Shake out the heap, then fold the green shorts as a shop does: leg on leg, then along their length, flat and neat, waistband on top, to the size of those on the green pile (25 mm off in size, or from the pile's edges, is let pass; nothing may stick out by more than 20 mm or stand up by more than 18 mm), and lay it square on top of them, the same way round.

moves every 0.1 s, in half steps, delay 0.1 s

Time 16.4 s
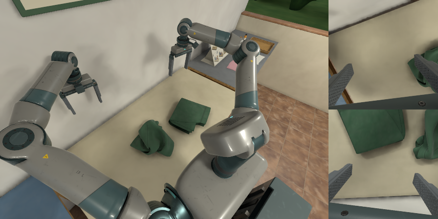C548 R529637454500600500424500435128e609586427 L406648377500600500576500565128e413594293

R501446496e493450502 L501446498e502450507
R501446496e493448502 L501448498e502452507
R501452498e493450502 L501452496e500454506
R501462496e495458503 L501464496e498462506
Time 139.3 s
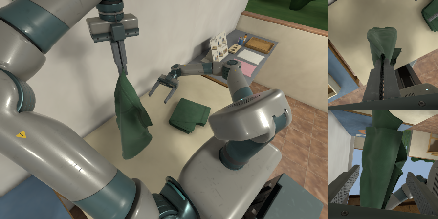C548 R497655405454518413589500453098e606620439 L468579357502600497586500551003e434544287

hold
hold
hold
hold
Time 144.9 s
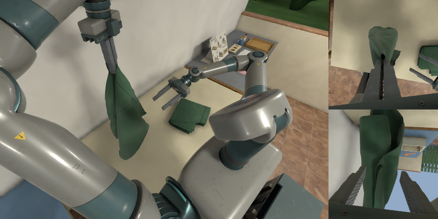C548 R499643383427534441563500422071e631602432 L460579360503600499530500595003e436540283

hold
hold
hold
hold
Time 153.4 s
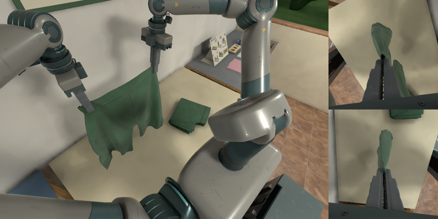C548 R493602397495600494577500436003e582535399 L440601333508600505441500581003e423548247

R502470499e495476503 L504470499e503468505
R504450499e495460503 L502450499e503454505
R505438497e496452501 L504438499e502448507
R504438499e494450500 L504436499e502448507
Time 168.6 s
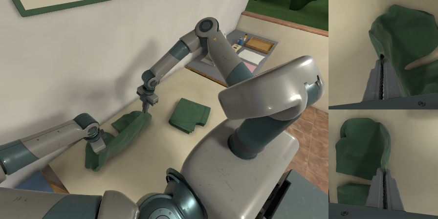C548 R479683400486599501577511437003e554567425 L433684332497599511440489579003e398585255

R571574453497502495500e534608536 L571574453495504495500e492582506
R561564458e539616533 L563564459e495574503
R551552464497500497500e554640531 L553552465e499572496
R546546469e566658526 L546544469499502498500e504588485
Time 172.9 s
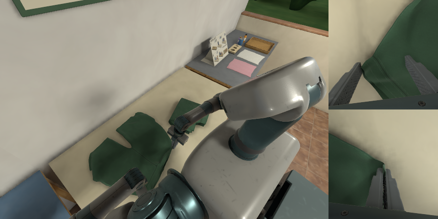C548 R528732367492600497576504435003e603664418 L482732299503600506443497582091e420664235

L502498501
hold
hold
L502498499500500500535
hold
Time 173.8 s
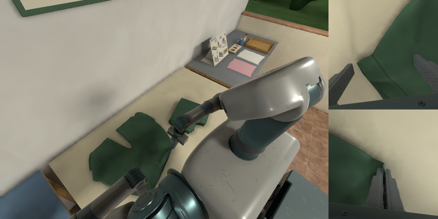C548 R528732367492600496576504435003e603664418 L482732299503600506443497582126e420665235

L481494493491510502500e501500498
L461474498491520504500e488484505
L439450513492526506500
L424434527497532505500
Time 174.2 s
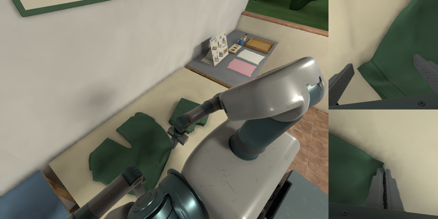C548 R528732367492600497576504435003e603664418 L477730299502600502450500587126e420664235

L421432533497536505500
L422436529497538503500
L423440523499540502497
L426444520500542500500
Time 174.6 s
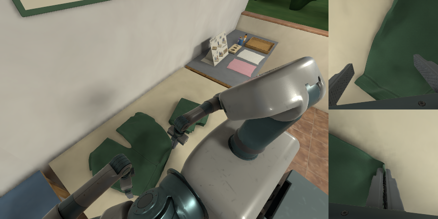C548 R528732367492600496576504435003e603665418 L463719304500600500470500596125e412653238

L429446516500544500500
L429450516500544500500
L429454516500544500500
L430460514500544500500
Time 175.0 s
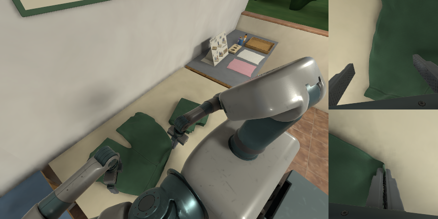C548 R528732367492600497576504435003e603665418 L450709307500600500497500600123e407641235

L428464514500544500497
L430472514499544502500
L430478514499544502500e489462493
L431486517500544500500
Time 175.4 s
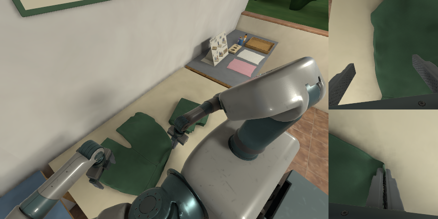C548 R528732367492600497576504435003e603665418 L437704310500600500525500597120e404633232

L429490516502544501497
L429494516502544501500
L430494514501544502500
L430494514499544502500
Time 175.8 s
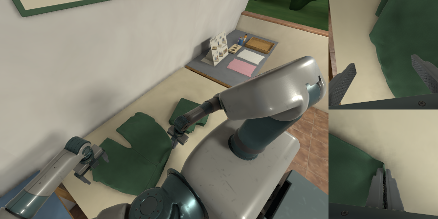C548 R528732367492600497576504435003e603664418 L424702313500600500550500586117e403628231

L429494516499544502496
L431494517500544500500
L431496517500544500500
L431496517499544502500
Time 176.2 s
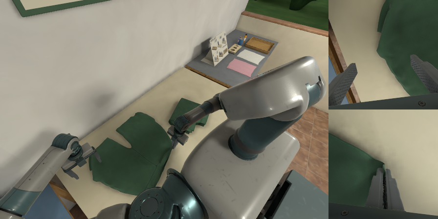C548 R528732367492600497576504435003e603664418 L411702316500600500572500569113e403625232

L432496515499544502500
L441496513501538502500
L452496510501530502497
L471496507501520502500
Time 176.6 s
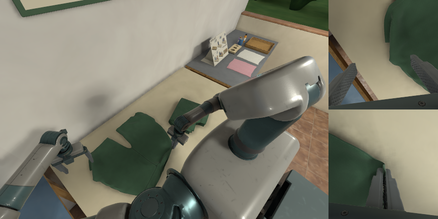C548 R528732367492600497576504435003e603664418 L399701319500600500587500549113e402624234

L487498503
hold
L502498499500500500500
L502498499
hold
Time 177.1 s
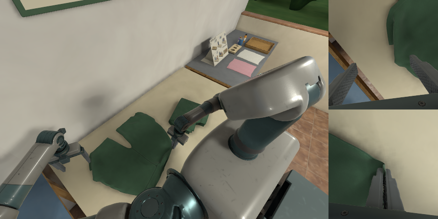C548 R528732367492600497576504435003e603664418 L396701319500600500590500543110e402624235

hold
L502516509500500500479
L500536516500500500460
L500560525500500500462
L499572529500500500460e503534542
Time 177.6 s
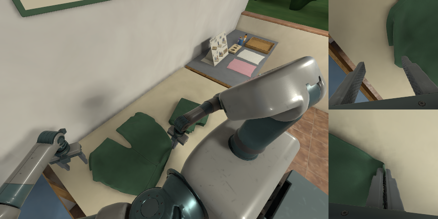C548 R528732367492600497576504435003e603664418 L396704320500600500590500543070e402626236

L503582528499500502466e505536543
L507584527501500502479
L511586522
L512584516502500501493
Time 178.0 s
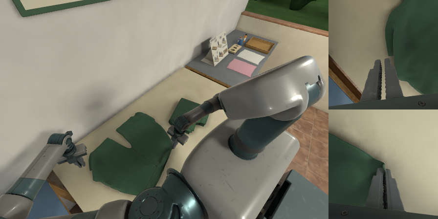C548 R528732367492600497576504435003e603664418 L396719326500600499590500543007e403632243

L511570511
L510554509
L507530506
hold
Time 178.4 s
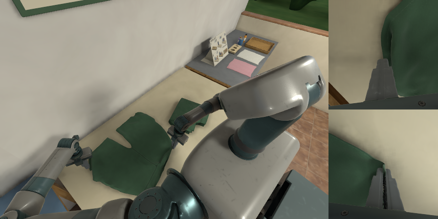C548 R528732367492600497576504435003e603664418 L397732328500600500590500543000e405639247

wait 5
L502496501
hold
hold
hold
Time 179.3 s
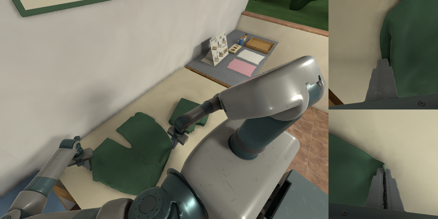C548 R528732367492600497576504435003e603664418 L397734329500600500590500543000e405640248

L504500501
L504504501
L506508502
L506508502
L504508501
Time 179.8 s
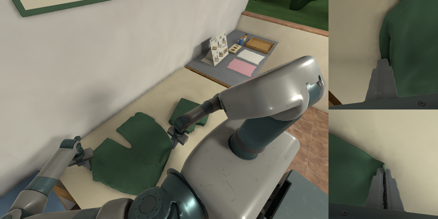C548 R528732367492600497576504435003e603664418 L398735329500600500590500543000e405640248

L502508499
L502510499
L502510499
L502510499
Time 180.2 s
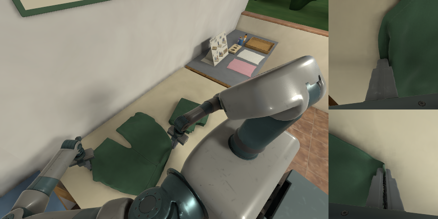C548 R528732367492600497576504435003e603664418 L398737329500600500590500543000e405641248

L502508499
L502498499
hold
hold
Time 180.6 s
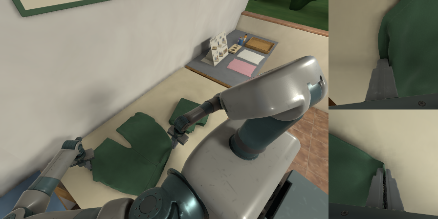C548 R528732367492600497576504435003e603664418 L398737329500600500590500543000e406642249

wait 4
L502500499
L502502499
hold
L501502498
L497502495498506499500
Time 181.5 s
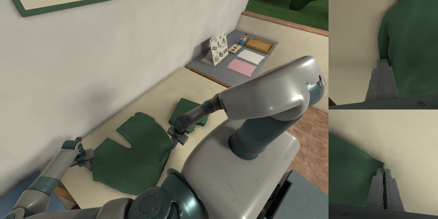C548 R528732367492600497576504435003e603664418 L398737329500600500590500543000e406642249

L491502494498512499500
L484502491498520501500
L478502490499526502500
L476502489499528502500
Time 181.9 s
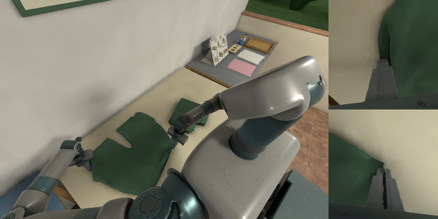C548 R528732367492600496576504435003e603664418 L396737329500600500594500535000e405641249

L476502489500530500500
L475502493500532500500
L474502495500534500500
L473502499499534502500
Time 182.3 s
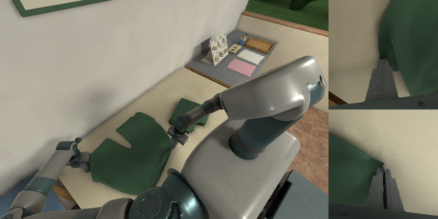C548 R528732367492600497576504435003e603664418 L392737327500600500599500517000e405640248

L473500501499534502500
L475500502499534502500
L474500503500534500500
L478500504500534500500
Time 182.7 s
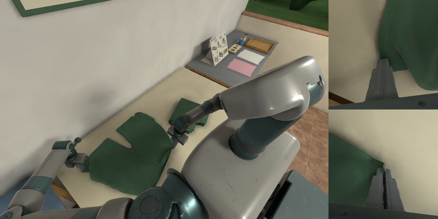C548 R528732367492600497576504435003e603664418 L387737327500600499600500496000e405639250

L478500506500534500500
L478500506499534502500
L477500508499534502500
L478502511500534500500
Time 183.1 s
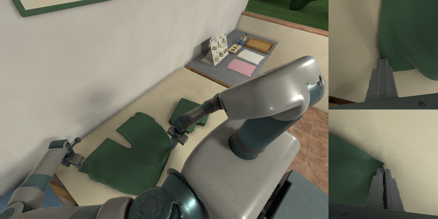C548 R528732367492600497576504435003e603664418 L383737328500600499597500476000e404639252

L480502511500534500500
L483500510500528500500
L488500507499522502500
hold
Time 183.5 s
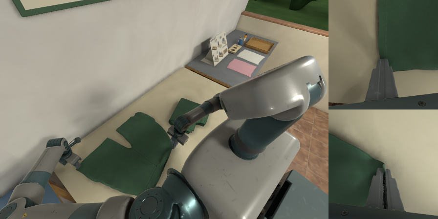C548 R528732367492600497576504435003e603664418 L380737330500600499591499458000e404639255

hold
hold
L502494499500500500510
L502474501502500501500
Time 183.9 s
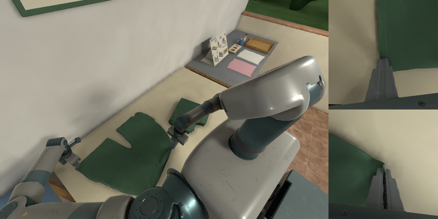C548 R528732367492600497576504435003e603664418 L379737330500600499589499455000e404639256

L502448501502500501514
L505424503504498501500
L511412507504498501512
L524414519506496502500
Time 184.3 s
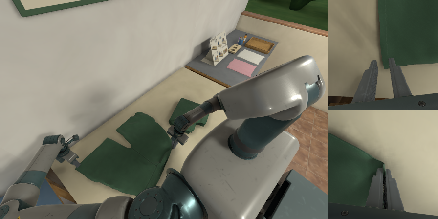C548 R528732367492600496576504435003e603664418 L379728331500600500589500455035e403636253

L534422534506494502513
L550432553506492500500
L562436569506492500513
L575440582506492500500e498490555
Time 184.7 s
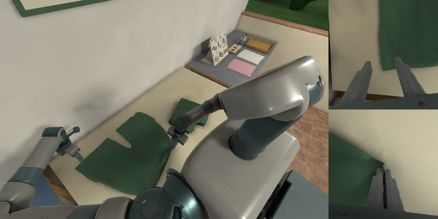C548 R528732367492600497576504435003e603664418 L386715338499600504591503459061e402631252

L584448589506492502512e501494566
L586456596508492502500e505498576
L587466594508492502508
L581478590508492500500
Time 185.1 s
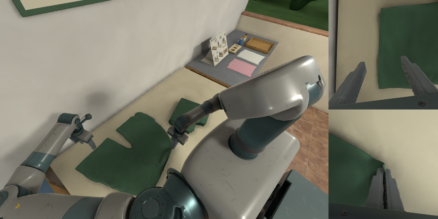C548 R528732367492600497576504435003e603664418 L400706354497600508593506464082e401630262

L576488587506492500503
L571494583506492500500
L569496583508494500504
L569498581508494500500
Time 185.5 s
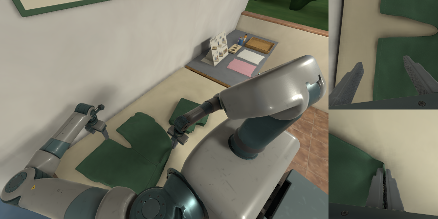C548 R528732367492600497576504435003e603664418 L413704370497599512595507469089e404632275

L571498581508494500503e527512576
L571498583508494502500
L571498583508494502503
L570498585508494502500
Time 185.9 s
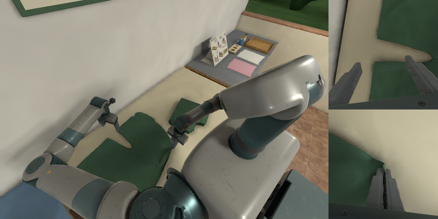C548 R528732367492600497576504435003e603664418 L425704385496599516596509473095e409634289

L568498585508494500504
L568498587510494501500
L568500587510494501503
L570500587510494503500e553506580
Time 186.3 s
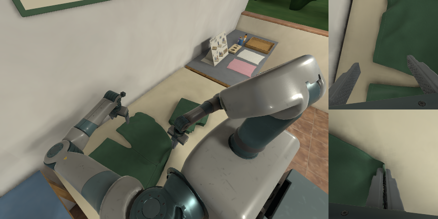C548 R528732367492600496576504435003e603664418 L437704400494598521597510477102e416637303

L572500588508494500503
L571500590508496500500
L569502589508496500504
L569504591510494503500
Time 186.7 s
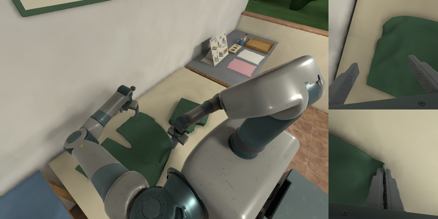C548 R528732367492600496576504435003e603664418 L448705415494597524597511480105e426638317

L567504588510494503500
L559502574508494502500
L545502556506496502500
L525500531
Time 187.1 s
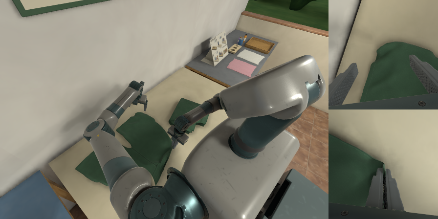C548 R529732367492600496576504435003e603664418 L461706432492595529598513485109e439639330

hold
hold
hold
hold
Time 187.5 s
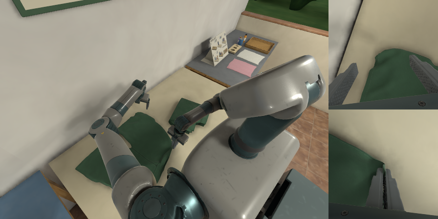C548 R528732367492600496576504435003e603664418 L463706435491595530598514485109e443639334

hold
hold
L499498496
L497498495
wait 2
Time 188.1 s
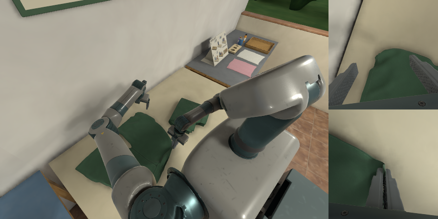C548 R529732367492600496576504435003e603664418 L463706435491595530598514485109e443639333

hold
L501498496
R501496498 L501502496
Re497506505 L501508496e499506502
Re494512507 L499518496e499516502
Re491520510 L499526498e499528502
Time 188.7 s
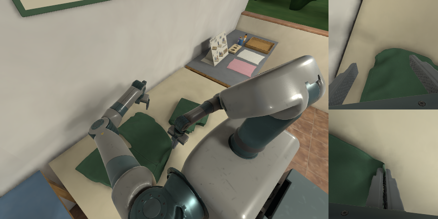C548 R529732367492600496576504435003e603665418 L463707435491595530598514485109e443639333

Re491522512 L501534498e502536501
Re489526511 L501540498e502542501
Re486528513 L501542498e502546501
Re487534509 L501544498e502548501
